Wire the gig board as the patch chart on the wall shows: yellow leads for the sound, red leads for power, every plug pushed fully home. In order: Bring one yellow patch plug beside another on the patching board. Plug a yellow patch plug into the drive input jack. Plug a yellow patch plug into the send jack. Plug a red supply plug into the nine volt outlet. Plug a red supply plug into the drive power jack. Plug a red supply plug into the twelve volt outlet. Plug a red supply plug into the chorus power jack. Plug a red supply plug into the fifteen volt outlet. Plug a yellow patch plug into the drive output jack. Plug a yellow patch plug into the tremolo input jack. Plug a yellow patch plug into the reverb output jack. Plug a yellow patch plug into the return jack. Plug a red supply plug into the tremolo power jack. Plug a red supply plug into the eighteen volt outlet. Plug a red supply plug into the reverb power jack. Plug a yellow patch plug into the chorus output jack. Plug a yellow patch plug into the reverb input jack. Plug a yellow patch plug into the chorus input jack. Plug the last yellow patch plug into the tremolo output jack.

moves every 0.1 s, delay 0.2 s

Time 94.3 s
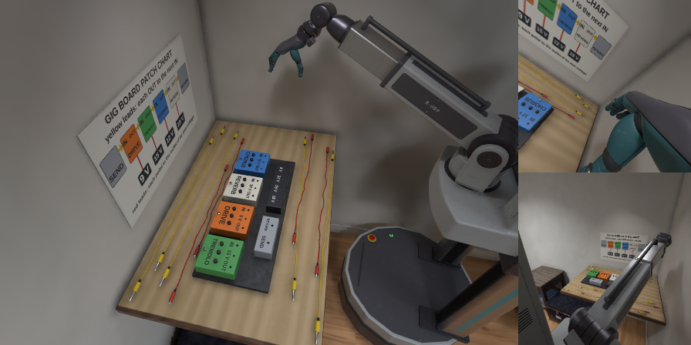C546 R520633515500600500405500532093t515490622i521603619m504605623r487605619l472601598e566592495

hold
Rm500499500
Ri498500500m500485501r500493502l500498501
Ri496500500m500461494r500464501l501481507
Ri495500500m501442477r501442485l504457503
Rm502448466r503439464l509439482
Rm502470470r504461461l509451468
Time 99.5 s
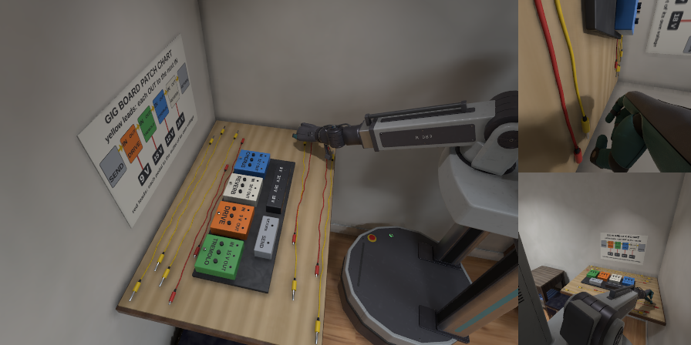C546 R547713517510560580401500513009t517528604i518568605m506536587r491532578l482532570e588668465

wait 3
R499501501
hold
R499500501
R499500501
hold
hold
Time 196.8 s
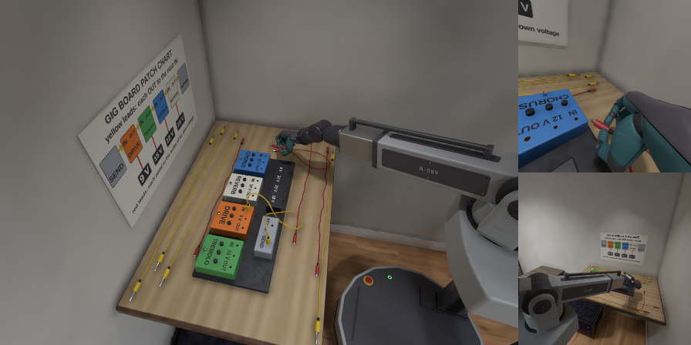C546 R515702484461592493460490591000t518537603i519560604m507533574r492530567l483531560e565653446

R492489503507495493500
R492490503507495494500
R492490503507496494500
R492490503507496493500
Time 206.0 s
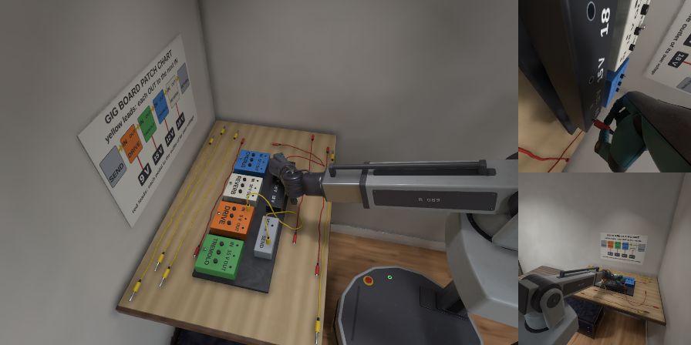C546 R523701461546540579411515544000t517538603i519559604m507532570r492529563l483531556e546663402

R500506501t502513492i503487491
R500506501t503515490i503485490
R500507501t503517489i503484489
R500508501
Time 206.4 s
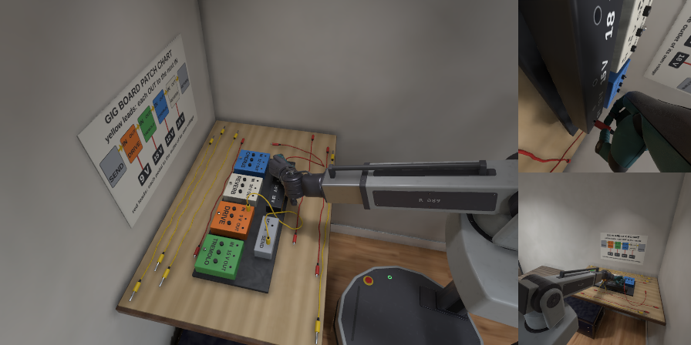C546 R523702461546540579411515544000t516538603i520558603m507532570r492529563l483531556e546664402

R501508502
R501508502
R501508501
R501508501
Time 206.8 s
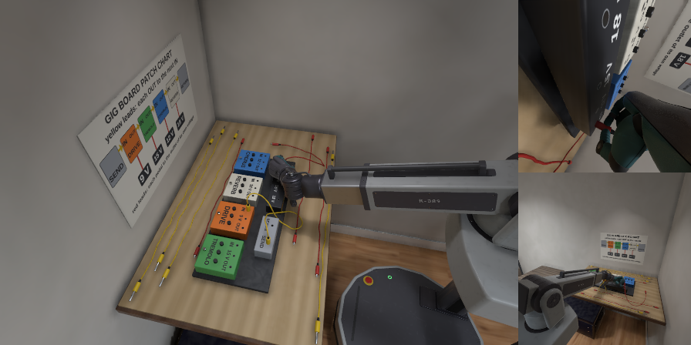C546 R523703461546540579411515544000t515539603i519558602m507532570r492529563l483531556e546666402

hold
hold
R501504502
R501501502
R501500502
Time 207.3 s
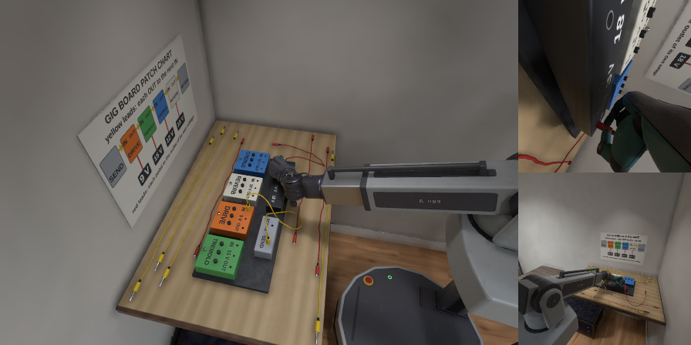C546 R523704460546541579411515544000t514539603i519558602m507532570r492529563l483531556e546666402

hold
hold
hold
R500500501500500500500
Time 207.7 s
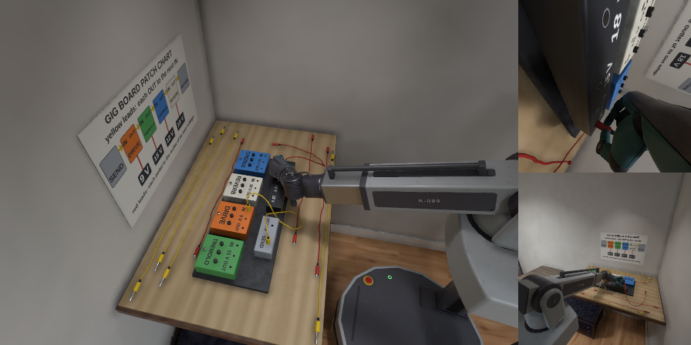C546 R523703461546541579411515544000t516539603i519558602m507532570r492529563l483531556e546665402

hold
hold
hold
Rt502511493i502490494
Rt500502499i500498499r499500500l501500500
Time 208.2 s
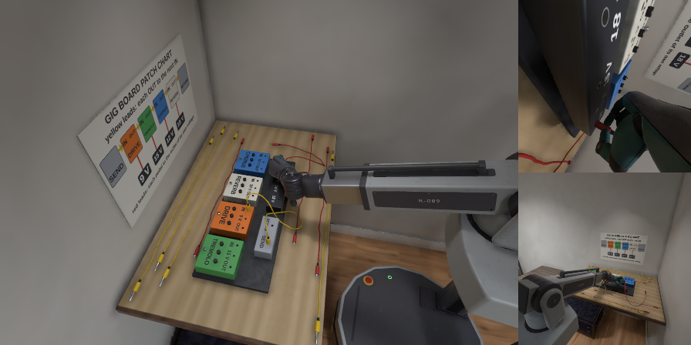C546 R523703461546541579411515544000t516538603i519558602m507532570r492529563l483531556e546665402

Rt500499500i500501500r500499500l500499500
Rr500500499l500500501
Rt500499500i500501500r500500499l500501500
Rt501498500r500501500l500501500
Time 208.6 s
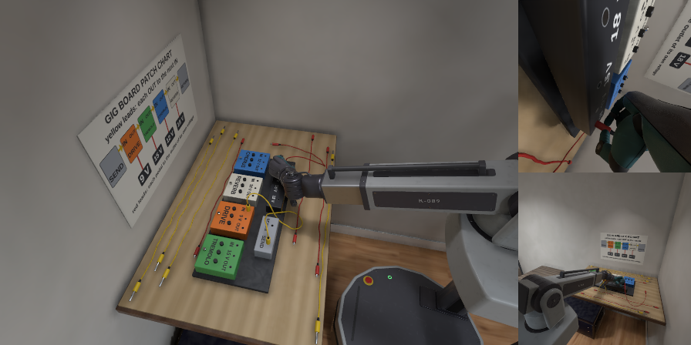C546 R523703461546541579411515544000t516537604i519560603m507532570r492529563l482531557e546665402

Rt500495500i499503501
Rt500492500i498508501m500500503r500500503l500500505
Rt501493501i498509502m500502511r500499507l500500509
Rt501496500i499505501m500502508r499501510l500500510
Ri500500501m500501505r499501506l500501505
